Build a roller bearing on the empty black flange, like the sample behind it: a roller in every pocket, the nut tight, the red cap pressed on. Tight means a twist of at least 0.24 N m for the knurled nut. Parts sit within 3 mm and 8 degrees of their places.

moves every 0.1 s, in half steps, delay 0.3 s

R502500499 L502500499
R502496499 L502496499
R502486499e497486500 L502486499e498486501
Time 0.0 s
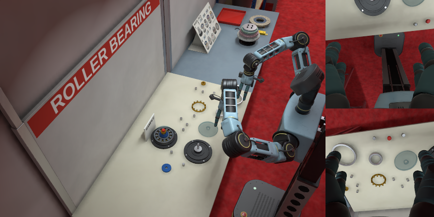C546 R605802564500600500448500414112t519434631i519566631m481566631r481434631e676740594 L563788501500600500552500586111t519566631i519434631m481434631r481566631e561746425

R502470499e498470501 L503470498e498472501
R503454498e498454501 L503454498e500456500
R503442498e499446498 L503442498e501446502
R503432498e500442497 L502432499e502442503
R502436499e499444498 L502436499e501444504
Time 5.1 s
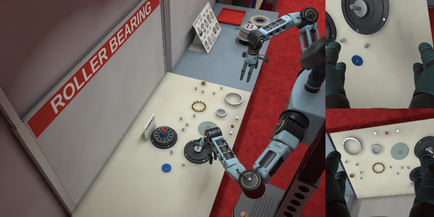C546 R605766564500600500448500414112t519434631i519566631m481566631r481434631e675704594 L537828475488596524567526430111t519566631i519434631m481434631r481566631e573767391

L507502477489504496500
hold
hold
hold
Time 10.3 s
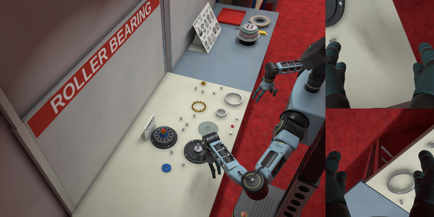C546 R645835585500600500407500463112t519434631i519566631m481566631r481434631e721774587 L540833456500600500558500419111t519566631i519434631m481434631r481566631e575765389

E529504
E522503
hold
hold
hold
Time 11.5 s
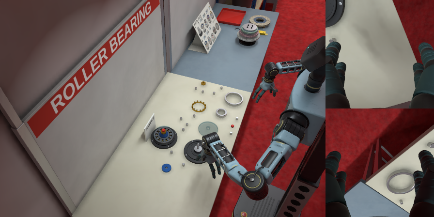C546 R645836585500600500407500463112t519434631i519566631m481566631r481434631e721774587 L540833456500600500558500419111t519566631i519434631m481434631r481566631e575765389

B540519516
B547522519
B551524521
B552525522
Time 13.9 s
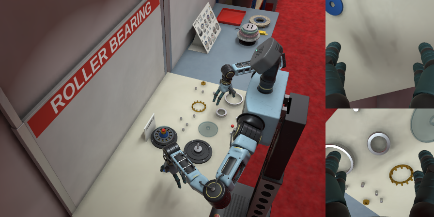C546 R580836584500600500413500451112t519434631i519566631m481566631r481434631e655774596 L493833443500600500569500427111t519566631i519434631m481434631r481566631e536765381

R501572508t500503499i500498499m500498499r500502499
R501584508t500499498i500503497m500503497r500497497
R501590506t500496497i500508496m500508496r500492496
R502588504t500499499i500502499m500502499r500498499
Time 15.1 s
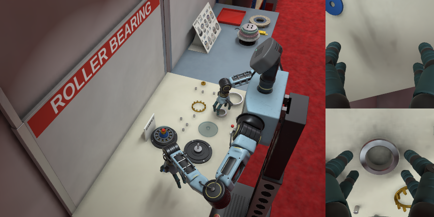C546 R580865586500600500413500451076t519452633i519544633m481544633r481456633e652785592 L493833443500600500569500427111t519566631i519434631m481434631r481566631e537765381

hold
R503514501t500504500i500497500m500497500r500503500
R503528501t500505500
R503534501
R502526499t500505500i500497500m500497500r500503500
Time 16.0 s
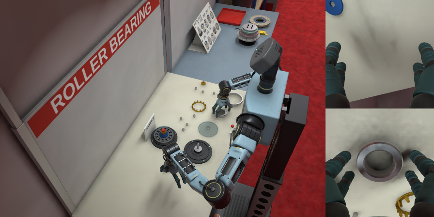C546 R580869586500600500413500451086t519450631i519552632m481552632r481448632e651787590 L493833443500600500569500427111t519566631i519434631m481434631r481566631e537765381

Rt500505500
Rt500505500i500496500m500496500r500504500
Rt500505500i500496500m500496500r500504500
Rt500499500m500496500
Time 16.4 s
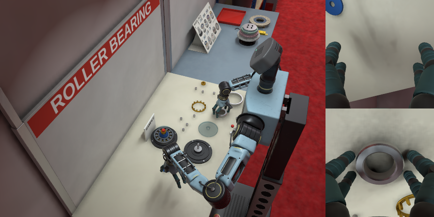C546 R580871586500600500413500451075t519457631i519548632m481548632r481452632e651788590 L493833443500600500569500427111t519566631i519434631m481434631r481566631e537765381

Rt500499500i500496500m500496500r500504500
Ri500496500m500496500r500504500
Ri500496500m500496500r500504500
Ri500496500m500496500r500504500
Ri500501500m500501500r500504500
Rt500504500i500494500m500494500r500506500
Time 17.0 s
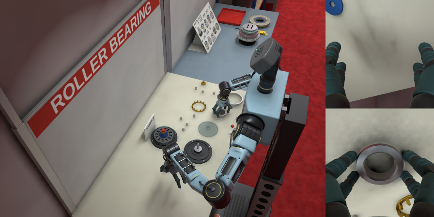C546 R580871586500600500413500451068t519459631i519543631m481543631r481457631e651788590 L493833443500600500569500427111t519566631i519434631m481434631r481566631e537765381

Rt500510499i500485498m500485498r500515498
Rt500516498i500476496m500476496r500523496
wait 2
R502496499
R502492499
R502486499
R502478499
R501464497
R499450492
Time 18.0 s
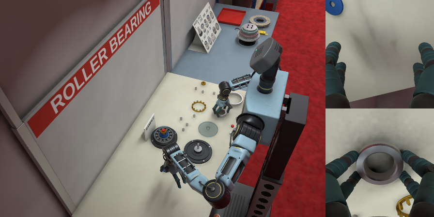C546 R580871586500600500413500451062t519461631i519539631m481539631r481461631e651788590 L493833443500600500569500427111t519566631i519434631m481434631r481566631e537765381

R486438473
R471430449
R456440423
R446454406e451564469
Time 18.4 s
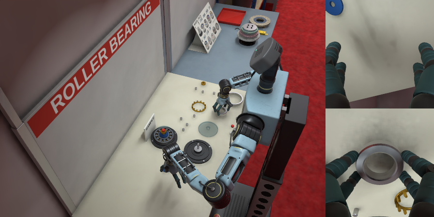C546 R579865586500600500413500451062t519461631i519539631m481539631r481461631e652785591 L493833443500600500569500427111t519566631i519434631m481434631r481566631e537765381

R440468393
R436474388
R435476387
R436476388
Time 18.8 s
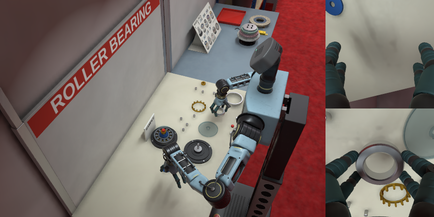C546 R572856573500600500413501451062t519461631i519539631m481539631r481461631e647790590 L493833443500600500569500427111t519566631i519434631m481434631r481566631e537765381

R436476388
R436476388
R438478388
R438476388
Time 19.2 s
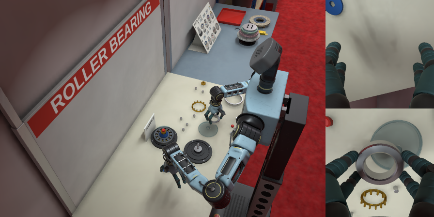C546 R562853556501600501413501451062t519461631i519539631m481539631r481461631e634803581 L493833443500600500569500427111t519566631i519434631m481434631r481566631e537765381

R439476389
R439476389
R440476393497500503500
R443478400
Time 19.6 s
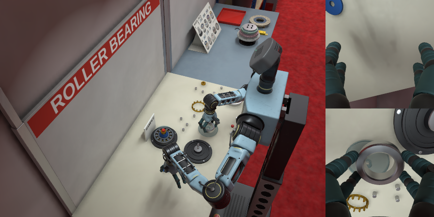C546 R551850538501600501413501451062t519461631i519539631m481539631r481461631e618810570 L493833443500600500569500427111t519566631i519434631m481434631r481566631e537765381

R452484414
R460492428
R472502447
R483510466
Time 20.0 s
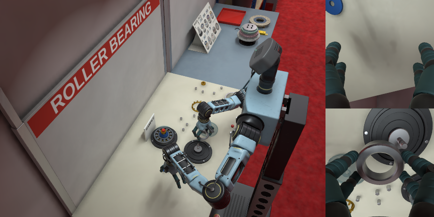C546 R539846517500600500413500451062t519461631i519539631m481539631r481461631e603812557 L493833443500600500569500427111t519566631i519434631m481434631r481566631e537765381

R493510484
hold
hold
R503498501500500500500
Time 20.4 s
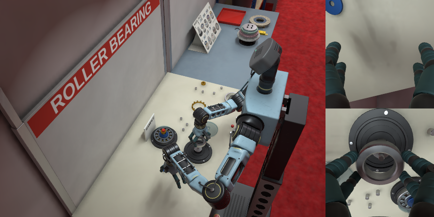C546 R534847508500600500413500451062t519461631i519539631m481539631r481461631e596811550 L493833443500600500569500427111t519566631i519434631m481434631r481566631e537765381

hold
R503496501
R503504501
R502518504
R501536506
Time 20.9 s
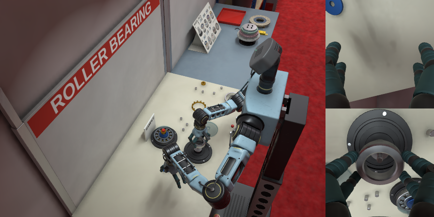C546 R533848508500600500413500451062t519461631i519539631m481539631r481461631e596810549 L493833443500600500569500427111t519566631i519434631m481434631r481566631e537765381

R500550509
R501554508
R502550505
R503540503
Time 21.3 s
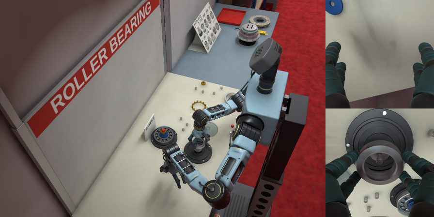C546 R533851508500600500413500451062t519461631i519539631m481539631r481461631e596811549 L493833443500600500569500427111t519566631i519434631m481434631r481566631e537765381

R503530501
R503524501
R503524501
R504522500
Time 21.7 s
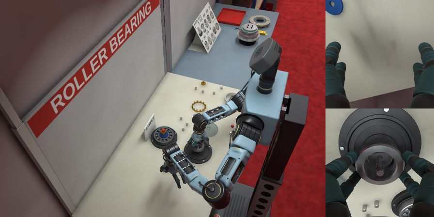C546 R533860509500600500413500451062t519461631i519539631m481539631r481461631e598811550 L493833443500600500569500427111t519566631i519434631m481434631r481566631e537765381

R503520501
R503514501
R503510501
hold
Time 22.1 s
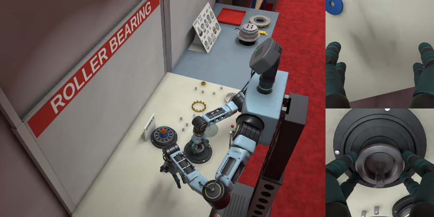C546 R533865509500600500413500452062t519461631i519539631m481539631r481461631e598811549 L493833443500600500569500427111t519566631i519434631m481434631r481566631e537765381

hold
R503498501
hold
hold
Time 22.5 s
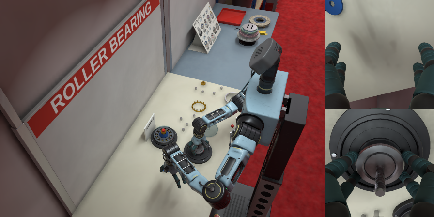C546 R533867509500600500413500451062t519461631i519539631m481539631r481461631e599811549 L493833443500600500569500427111t519566631i519434631m481434631r481566631e537765381

R503502501t500507500i501489499m501489499r501511499
Rt500501500i500501500m500501500r500501500
Rt500498500i500502500m500502500r500498500
R503498501t500496500i500504500m500504500r500496500
R503492501t500489500i500510500m500510500r500490500
R503482501t500477499i500523499m500523499r500477499
R503468501t500477500i500523500m500523500r500476500
R502458505i500516500m500516500r500483500
R503456523t499495500
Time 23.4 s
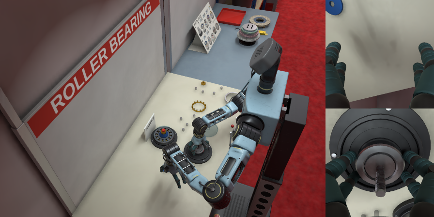C546 R533867509500600500413500451072t519456631i519544631m481544631r481457631e599811549 L493833443500600500569500427111t519566631i519434631m481434631r481566631e537765381

R506460548502500499500i500501500m500501500
R507474582
R510488607
R510498622
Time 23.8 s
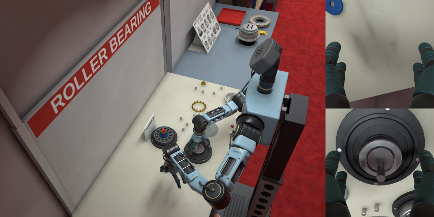C546 R533862509500600500413499451112t519434631i519566631m481566631r481435631e599811550 L493833443500600500569500427111t519566631i519434631m481434631r481566631e537765381

R512502628
R511502630
R513502630
R510502629
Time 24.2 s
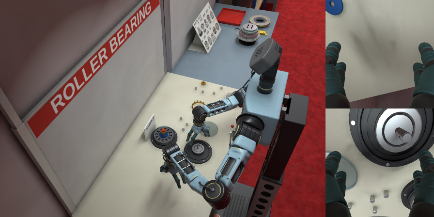C546 R534858526500600500413500451112t518434631i519566631m481566631r481434631e603811560 L493833443500600500569500427111t519566631i519434631m481434631r481566631e537765381

R510504629
R511504630
R511504630
R513502630
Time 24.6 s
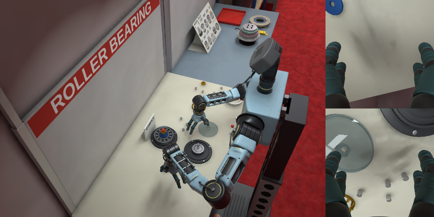C546 R536859548500600500413500451112t518434631i519566631m481566631r481434631e608808571 L493833443500600500569500427111t519566631i519434631m481434631r481566631e537765381

R512502628
R512502628
R510502629
R511502624
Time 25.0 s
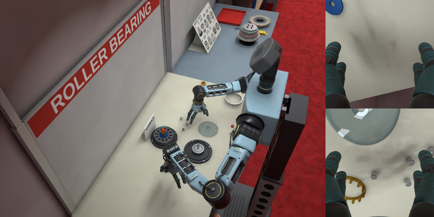C546 R537860570500600500413500451112t518434631i519566631m481566631r481434631e613804581 L493833443500600500569500427111t519566631i519434631m481434631r481566631e537765381

R510504618
R509506601
R509510586
R508516558
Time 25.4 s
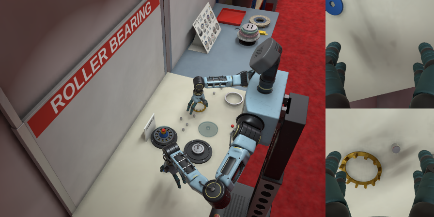C546 R539860591500600500413500451112t518434631i519566631m481566631r481434631e615799587 L493833443500600500569500427111t519566631i519434631m481434631r481566631e537765381

R506520539
R504514520
R503508507
hold
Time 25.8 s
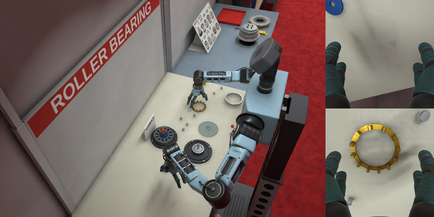C546 R540862605500600500413500451112t518434631i519566631m481566631r481434631e614796591 L493833443500600500569500427111t519566631i519434631m481434631r481566631e537765381

hold
hold
R500518500500484500500t500506500i500494500m500494500r500506500
R498534501500472500500t500512500i500488500m500488500r500512500
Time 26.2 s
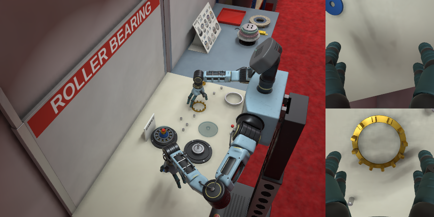C546 R540864609500600500413500451112t518434631i519566631m481566631r481434631e613796591 L493833443500600500569500427111t519566631i519434631m481434631r481566631e537765381

R498538501500474500500t500512500
R500528500500484500500t500511500i500490499m500490499r500510499
R502516499t500512500i500490499m500490499r500510499
R502510499t500499500i500502500m500489499r500510499
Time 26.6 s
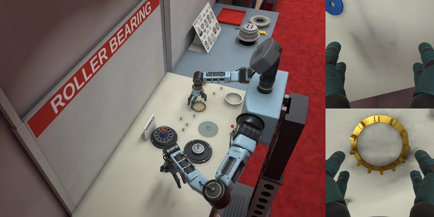C546 R540868609500600500418500443099t518443631i519558632m481558632r481441632e613797590 L493833443500600500569500427111t519566631i519434631m481434631r481566631e537765381

Rm500488500r500511500
Rt500506501i500492502m500497501r500503501
Rt500512501i500484502m500494501r500506501
Rt500513501i500483501m500495500r500506500
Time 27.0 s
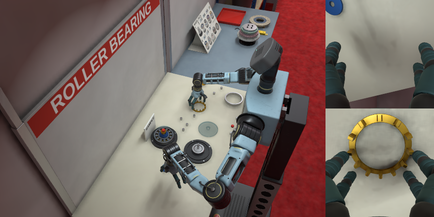C546 R540870609501600500420501440096t518445630i519557630m481546631r481453631e611797590 L493833443500600500569500427111t519566631i519434631m481434631r481566631e537765381

Ri500481501m500493500r500507500
Rt500513501i500480501m500493500r500507500
Rt500514501i500478502m500494500r500506500
Rt500515501i500476502m500494500r500506500
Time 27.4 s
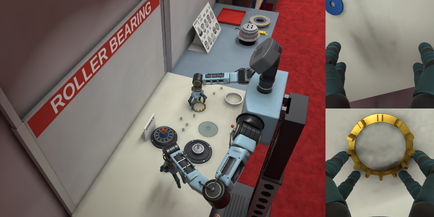C546 R539871609501600500420501440094t518446631i519557631m481539632r481460632e611797590 L493833443500600500569500427111t519566631i519434631m481434631r481566631e537765381

Rt500516501i500475501m500494499r500506499
Rt500517501i500473501m500492499r500506499
Rt500518501i500472501m500491499r500506499
Rt500519501i500470501m500490499r500506500
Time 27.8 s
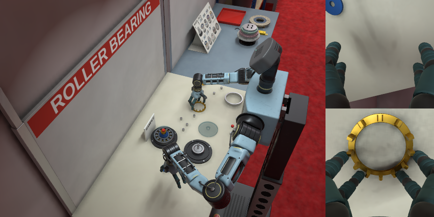C546 R539871609501600500420501440094t518447631i519556630m481536632r481467632e611797590 L493833443500600500569500427111t519566631i519434631m481434631r481566631e537765381

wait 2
R502496499
R502494499
R502488499t500520501m500490499r500507499
R504480498
R503464497498502501500
R502448490498504501500
R498436466500506500500
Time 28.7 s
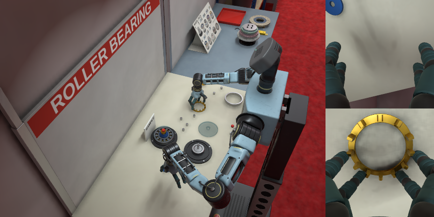C546 R539870609500600500420501440094t518447631i519556631m481535632r481468632e611797590 L493833443500600500569500427111t519566631i519434631m481434631r481566631e537765381

R494430437500508500500
R493440405500508500500
R492454381498508501500e500524474
R491468369498508501500
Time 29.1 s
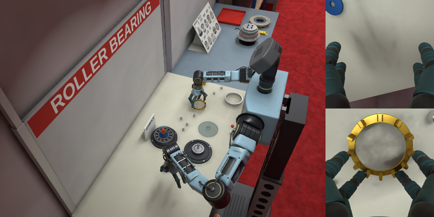C546 R539864608500600500419500441094t518447631i519556631m481535632r481468632e614796591 L493833443500600500569500427111t519566631i519434631m481434631r481566631e537765381

R489474365497510499500
R488474363499510498500
R490474362499510498500
R491474364500508500500
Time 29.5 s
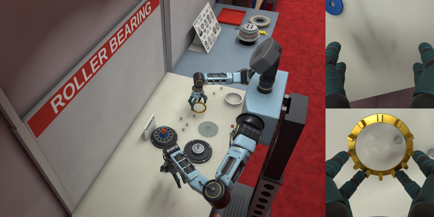C546 R538854590500600501416500445093t518447631i519556631m481535632r481468632e615799588 L493833443500600500569500427111t519566631i519434631m481434631r481566631e537765381

R489476365498508501500
R489476365498508501500
R489474365498508501500
R491474364498508501500
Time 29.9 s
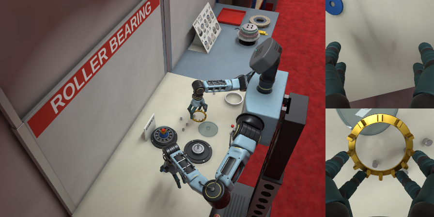C546 R536850567500600501413501450093t518447631i519556631m481535632r481468632e610804581 L493833443500600500569500427111t519566631i519434631m481434631r481566631e537765381

R491474364498508501500
R491476364497510499500
R491484369498510501500
R493512385498508501500
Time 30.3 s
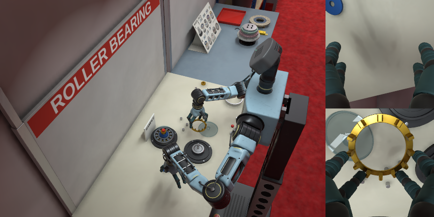C546 R533846544500600501411500454093t518447631i519556631m481535632r481468632e603808570 L493833443500600500569500427111t519566631i519434631m481434631r481566631e537765381

R495542408498508501500
R499566442498508501500
R501572473498508501500
R503564492498508501500
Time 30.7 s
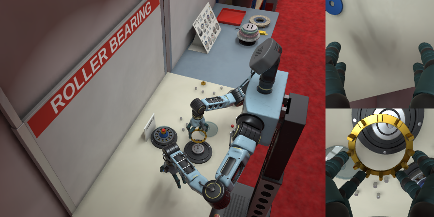C546 R531845521500600501409500459093t518447631i519556631m481535632r481468632e596809557 L493833442500600500569500427111t519566631i519434631m481434631r481566631e537765381

R503552501
R503532503
hold
hold
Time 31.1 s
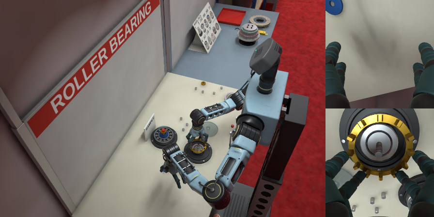C546 R531856514501600501407501464093t518447631i519556631m481535632r481468632e596810552 L493833443500600500569500427111t519566631i519434631m481434631r481566631e537765381

hold
hold
hold
hold
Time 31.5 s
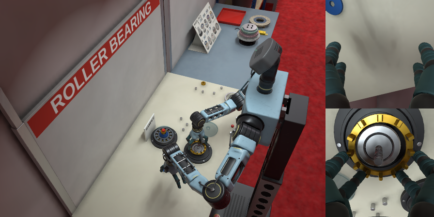C546 R531860514500600500406500465093t518447631i519556631m481535632r481468632e597811552 L493833443500600500569500427111t519566631i519434631m481434631r481566631e537765381

R503498503
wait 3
R504504500
R507510501
R507516501
R505518502
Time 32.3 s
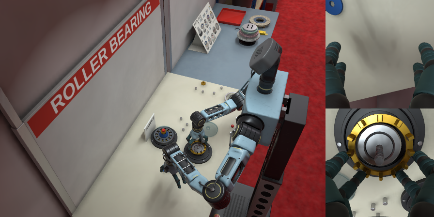C546 R531860514500600500406500465093t518447631i519556631m481535632r481468632e597811552 L493833443500600500569500427111t519566631i519434631m481434631r481566631e537765381

R503522501
R503524501
R502524499
R503520501
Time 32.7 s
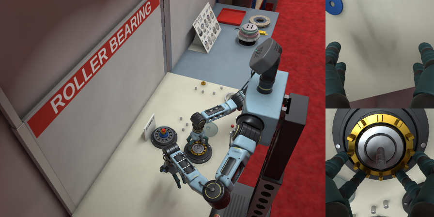C546 R531863514500600500406500465093t518447631i519556631m481535632r481468632e598811552 L493833443500600500569500427111t519566631i519434631m481434631r481566631e537765381

R503514501
R503508501
R503504501
hold
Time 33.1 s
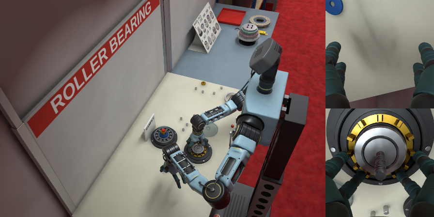C546 R531867514500600500406500465093t518447631i519556631m481535632r481468632e598811551 L493833443500600500569500427111t519566631i519434631m481434631r481566631e537765381

R503500501
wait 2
R503502501t500510501i500485502m500495500r500503500
Rt501500500i500499500m500500501r500499500
Rt500498500i500502500m500502500r500498500
Rt500496500i500504500m500504500r500496500
Rt500491500i500509500m500517499r500483499
Rt500488500i500509500m500528499r500469499
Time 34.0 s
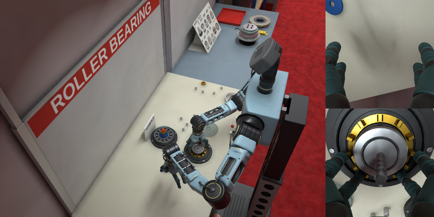C546 R531868514500600500406500465096t519445630i519557630m481536632r481467632e598811551 L493833443500600500569500427111t519566631i519434631m481434631r481566631e537765381

R503498501t500492500i500506500m500524499r500473499
Rt500499501i500501501m500522498r500476498
Ri500497501m500524495r500473495
R501502508m500527493r500470493
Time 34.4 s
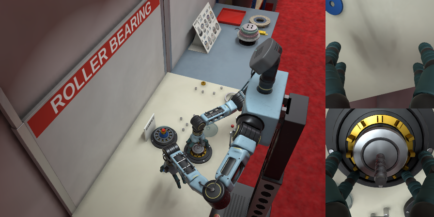C546 R531868514500600500406500465112t519434630i519566630m481545634r481457633e598811551 L493833443500600500569500427111t519566631i519434631m481434631r481566631e537765381

R501498508m500530490r500467490
R501490508t500501500m500534489r500464488
R501476508m500537486r500461485
R504462514r500460483
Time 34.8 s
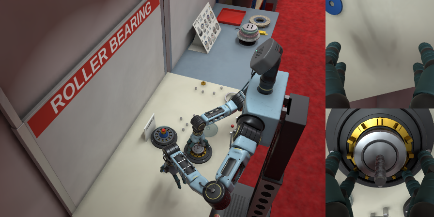C546 R531868513500600500406500465112t519435631i519564631m481546636r481455636e598811551 L493833442500600500569500427111t519566631i519434631m481434631r481566631e536765381

R517456523m500500499r500499499
R533460540m500487506r500513506
R552474569m500485507r500517508
R568488590m500490504
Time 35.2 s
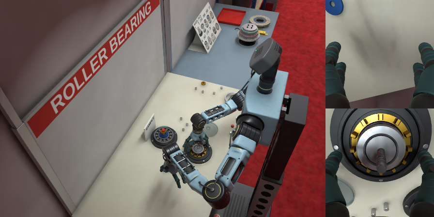C546 R531864514500600500406500465112t519436631i519564631m481578625r481421624e598811552 L493833443500600500569500427111t519566631i519434631m481434631r481566631e536765381

R580498607r500506502
R582502613
R583504614
R582504613
